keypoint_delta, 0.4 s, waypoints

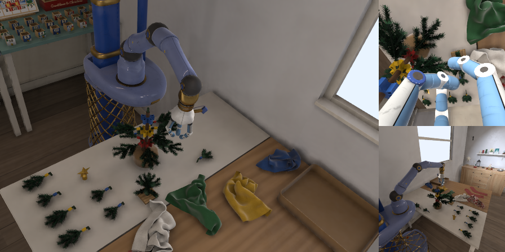R 71 931 939, -9 99 5, -10 4 -99, 22, tips 0 19 123, 17 10 147, -17 9 147. Base. Camera 1211, 9 68 72, 99 -13 0

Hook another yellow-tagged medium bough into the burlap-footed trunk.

R499500499502499505501500496t500500500i500499501m500500500 B499442499
